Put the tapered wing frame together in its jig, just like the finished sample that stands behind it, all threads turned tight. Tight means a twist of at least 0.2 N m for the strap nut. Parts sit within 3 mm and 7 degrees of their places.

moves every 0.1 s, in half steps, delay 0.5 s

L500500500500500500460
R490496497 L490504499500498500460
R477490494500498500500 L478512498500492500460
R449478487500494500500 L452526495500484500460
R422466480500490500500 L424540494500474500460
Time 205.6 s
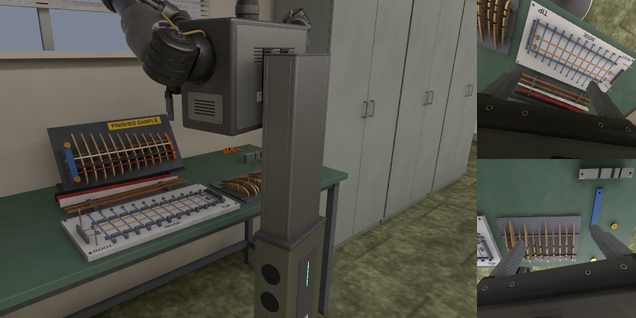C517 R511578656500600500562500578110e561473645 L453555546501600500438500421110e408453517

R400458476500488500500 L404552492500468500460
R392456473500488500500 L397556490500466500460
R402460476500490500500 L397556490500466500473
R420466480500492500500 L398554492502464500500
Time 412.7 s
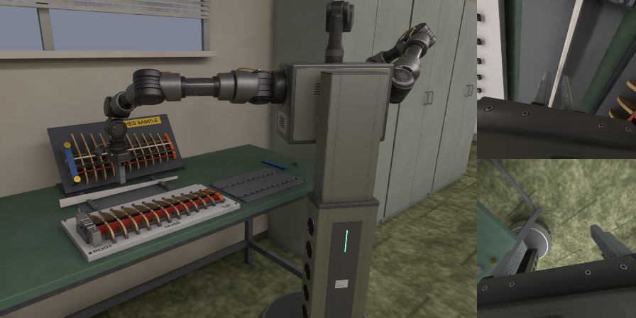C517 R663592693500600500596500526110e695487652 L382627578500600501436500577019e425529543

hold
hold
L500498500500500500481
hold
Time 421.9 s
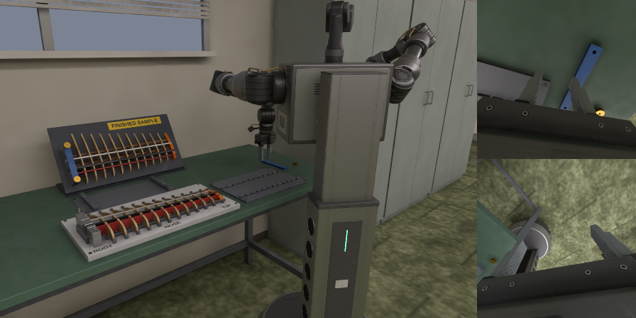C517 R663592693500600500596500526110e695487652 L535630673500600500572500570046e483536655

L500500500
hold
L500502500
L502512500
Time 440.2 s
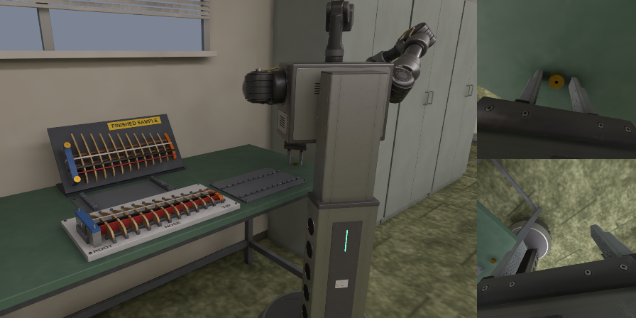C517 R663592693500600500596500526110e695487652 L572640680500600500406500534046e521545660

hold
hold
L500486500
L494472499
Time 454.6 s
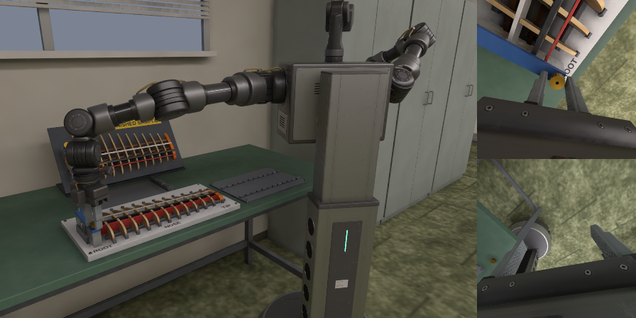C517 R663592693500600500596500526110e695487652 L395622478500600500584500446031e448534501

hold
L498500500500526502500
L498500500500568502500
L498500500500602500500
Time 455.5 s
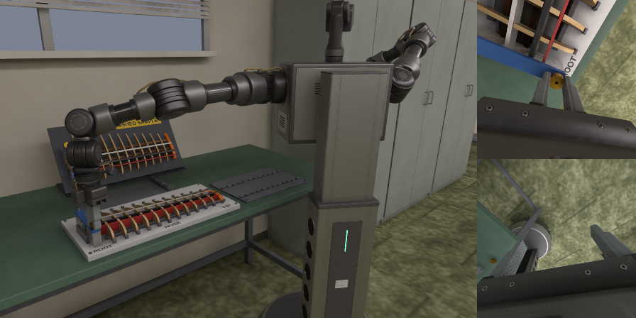C517 R663592693500600500596500526110e695487652 L395622477500600500572500431022e449533501

L498500500500616498500
L498500498500616498500
L498500498500616500500
L496500498500616500500
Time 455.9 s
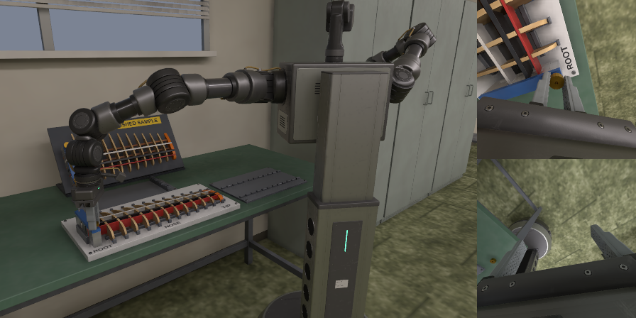C517 R663592693500600500596500526110e695487652 L395622477500600500501500400022e449527501

L498500498500616500500
L498500498500614500500e493494507
L498500498500616498500e498498504
L496500498500616498500e500502502
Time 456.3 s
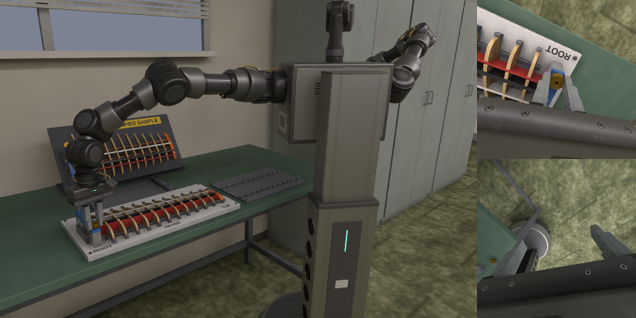C517 R663592693500600500596500526110e695487652 L395622478500600500428500430022e448522502

L496500498500616500500e498502502
L496500498500616500500e498502502
L496500498500616500500e498500502
L496500498500618500500e498500502
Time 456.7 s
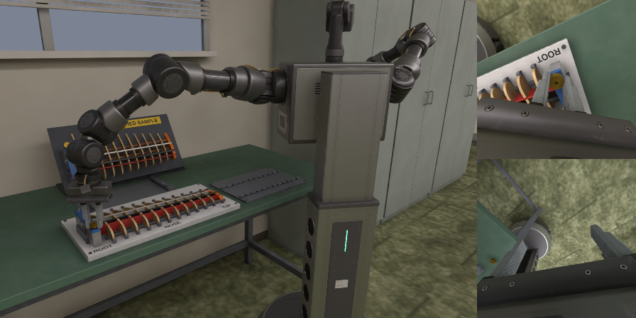C517 R663592693500600500596500526110e695487652 L396622478500600500400500503022e447518505

L496500498500618500500e500498502
L496500498500618500500e500498502
L496500498500616500500e500502500
L496500498500616500500e500504498
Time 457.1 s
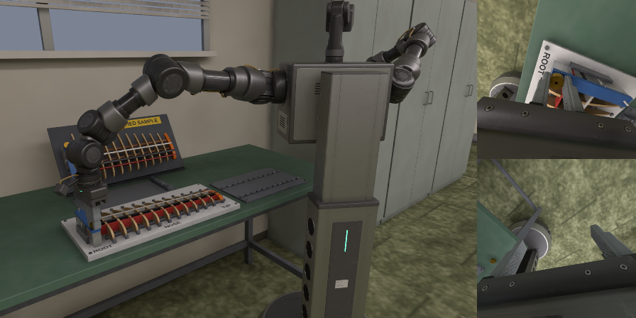C517 R663592693500600500596500526110e695487652 L396622478500600500433500574022e446518505

L496500498500616500500e500500500
L496500498500616500500e498500502
L496500498500614498500e500502502
L496500498500616498500
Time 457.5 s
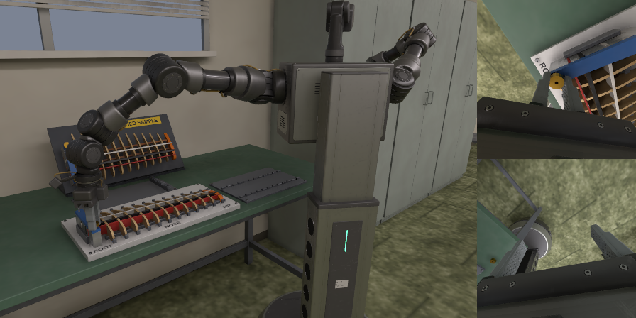C517 R663592693500600500596500526110e695487652 L396622478500600500507500600022e446518505

L496500498500616500500e493492509
L496500498500618500500
L496500498500592500500
L496500498500550500500
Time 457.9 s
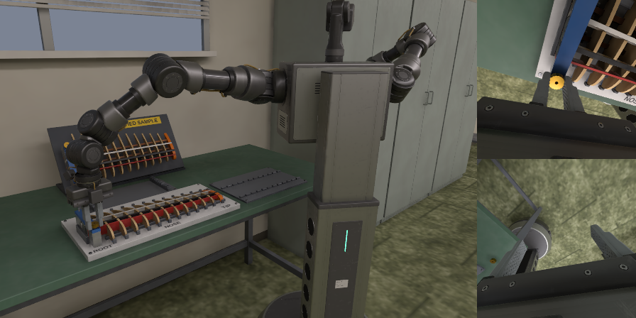C517 R663592693500600500596500526110e695487652 L396622478500600500577500564022e446517505

hold
hold
hold
L496498498500498500510
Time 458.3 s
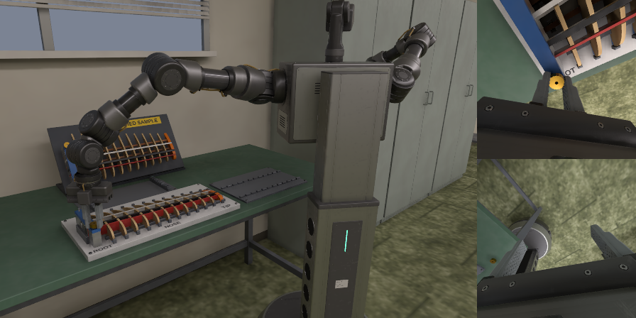C517 R663592693500600500596500526110e695487652 L396622478500600500599500489022e445516507

L496498498500498500509
hold
L498500500
hold
hold
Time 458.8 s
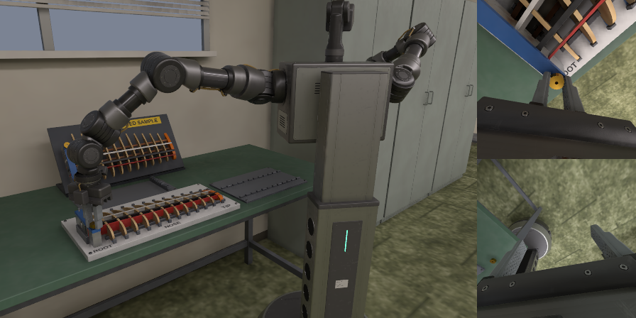C517 R663592693500600500596500526110e695487652 L396622478500600500594500467022e444515508

L500498500500476500500
L500498500500434500500
L500500498500400500500
L500500498500388500500
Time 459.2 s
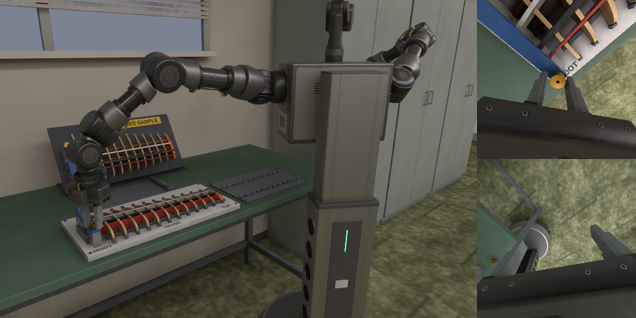C517 R663592693500600500596500526110e695487652 L395622477500600500594500467031e444515508

L500500500500386500500
L502500500498386500500e512522483
L502500500498386500500
L500498500500388500500
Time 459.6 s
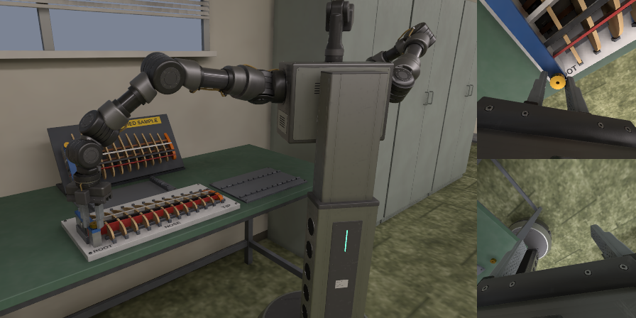C517 R663592693500600500596500526110e695487652 L395621478500600500600500495031e445516507

L500498500500386500500
L500500500500386500500
L500500500500388500500
L500500500498388500500e503534494
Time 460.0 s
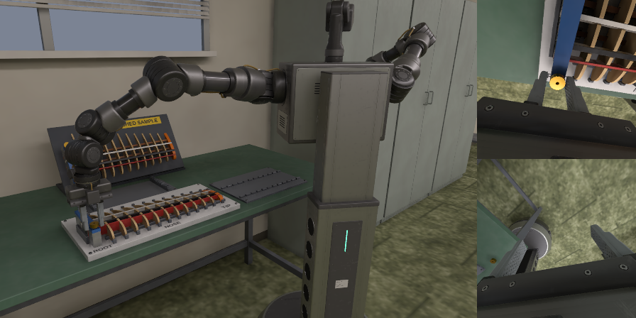C517 R663592693500600500596500526110e695487652 L395622477500600500574500567031e447519504

L502500500498388500500
L502500502500388500500
L500498500500388500500
L500500500500386500500
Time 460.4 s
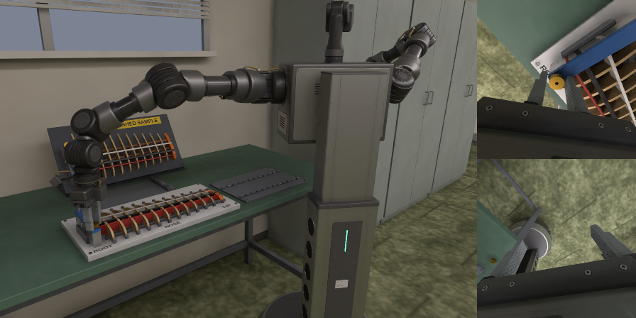C517 R663592693500600500596500526110e695487652 L395622477500600501504499600031e448524502

L500500500500386500500e500514504
L502502500500386500500e500504500
L500500500498388500500
L500500500498386500500e498502500
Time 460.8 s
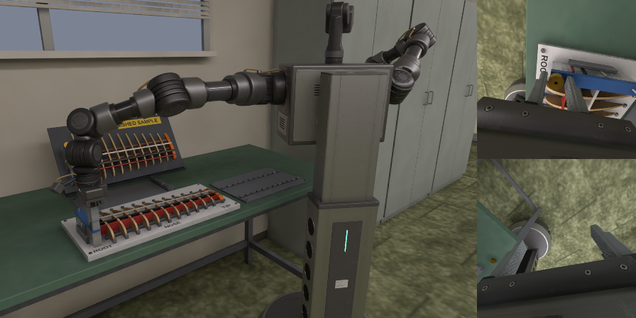C517 R663592693500600500596500526110e695488652 L395621477500600500433500574031e449531500

L500500500500386500500e500496500
L502500500500388500500e502494498
L500500500500388500500e498498502
L500498500500386500500e498500502
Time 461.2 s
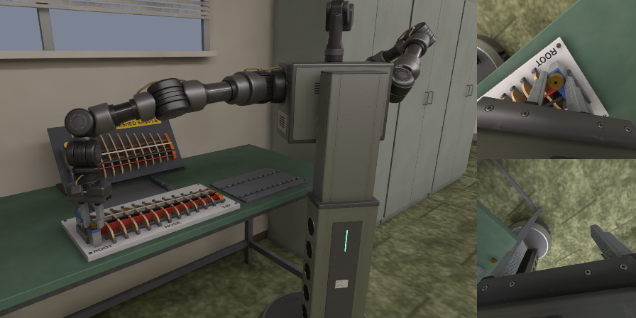C517 R663592693500600500596500526110e695487652 L395622477500600500400500505031e449534500

L500498500500384500500e498500502
L500500500500386500500e500498502
L500500500500386500500
L500500500498388500500e498502502
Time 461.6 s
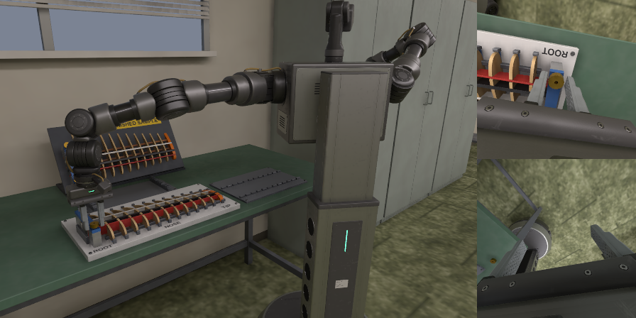C517 R663592693500600500596500526110e695487652 L395622477500600500425500433031e449534500

L500500502500410500500
L502500500500452500500e504494498
hold
hold
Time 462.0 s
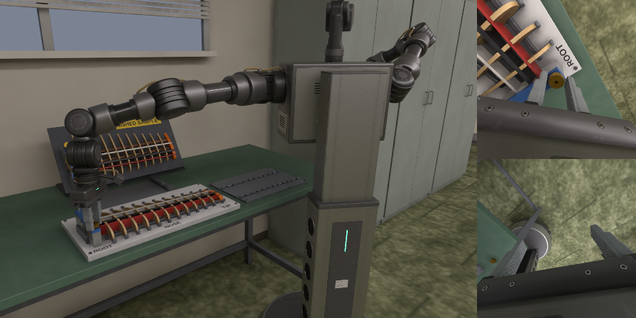C517 R663592693500600500596500526110e695487652 L395622477500600500495500400031e449534501

L500500500500500500469
hold
L498500500
hold
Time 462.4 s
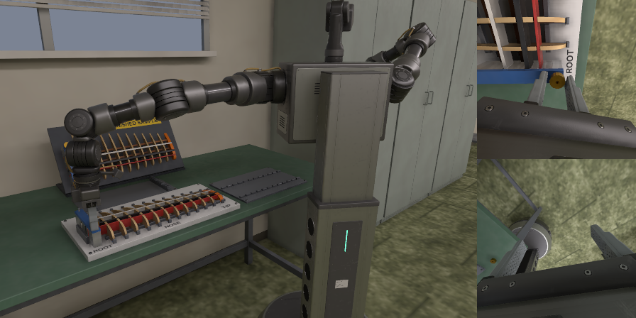C517 R663592693500600500596500526110e695487652 L395622477500600500544500410031e449534501

hold
hold
L498500500500524500500
L498500500500568500500
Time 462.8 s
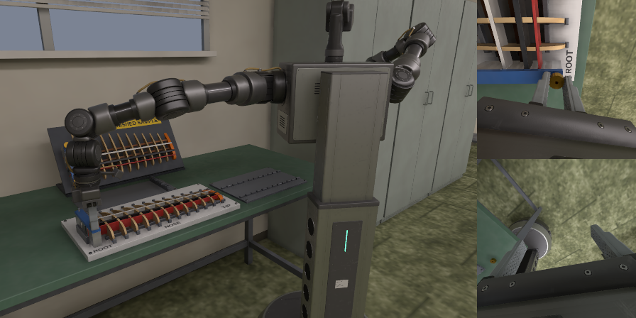C517 R663592693500600500596500526110e695487652 L395622477500600500544500410022e449534501

L498500500500602500500
L498500500500616500500
L498500500500618500500
L498500500500616500500
L498500500500614500500
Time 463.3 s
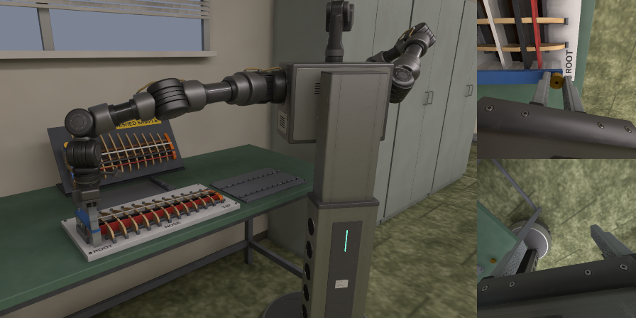C517 R663592693500600500596500526110e695487652 L395622477500600500540500408022e449533501

L498500498500616500500
L498500498500616500500
L498500498500616500500
L496500498500616498500
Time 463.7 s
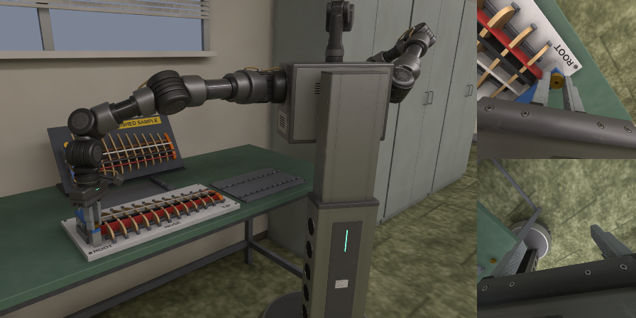C517 R663592693500600500596500526110e695487652 L395622477500600500467500405022e449528501

L496500498500616498500
L496500498500616500500
L496500498500616500500e495490508
L496500498500616500500e500500500
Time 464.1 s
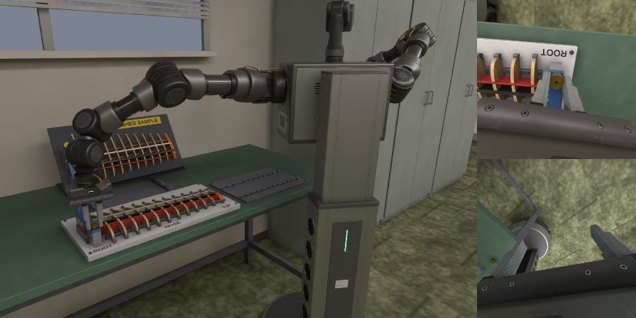C517 R663592693500600500596500526110e695487652 L395622478500600500410500457022e448523502

L496500498500616500500e502502498
L496500498500616500500e500498502
L496500498500616500500e500498502
L496500498500616500500e500500500
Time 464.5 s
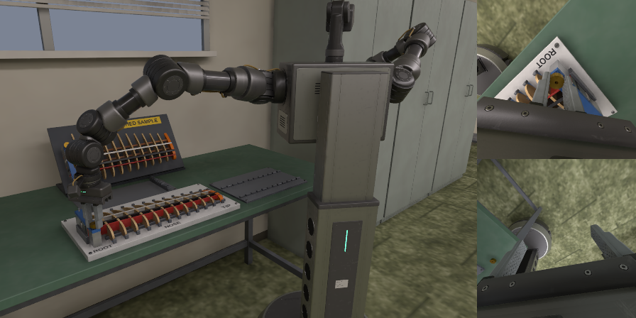C517 R663592693500600500596500526110e695487652 L396622478500600500407500536022e447518505

L496500498500616500500e500500500
L496500498500616500500e500498502
L496500498500614500500e500498502
L496500500500616500500e498500502
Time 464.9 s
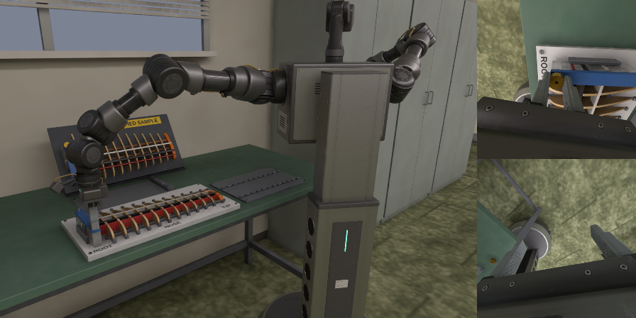C517 R663592693500600500596500526110e695487652 L396622478500600500461500592022e446518505

L496500500500616498500e498504502
L496500500500616498500
L496500498500614500500
L496500498500616500500e490488515
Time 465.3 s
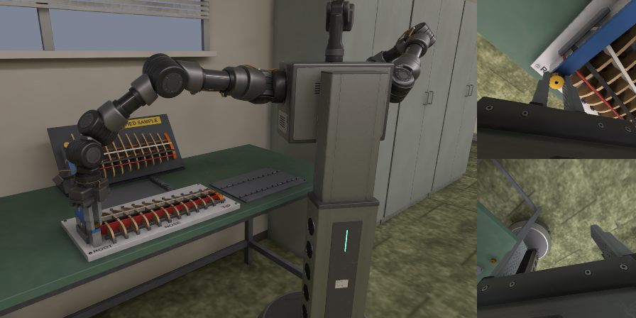C517 R663592693500600500596500526110e695487652 L396622478500600500539500592022e446517505

L496500498500616500500
L496500500500592500500
L496500500500548500500
L496498500500514500500
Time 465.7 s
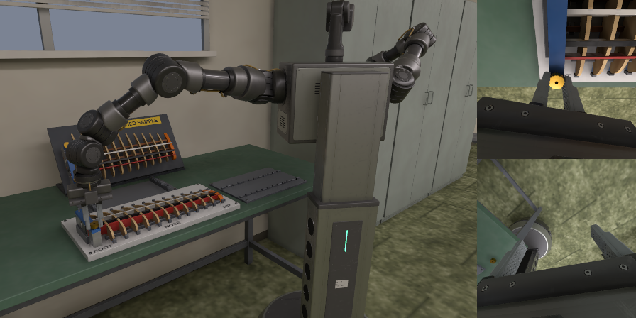C517 R663592693500600500596500526110e695487652 L396622478500600500593500536022e446517506

hold
hold
L496498498500500500510
L496498498500500500509
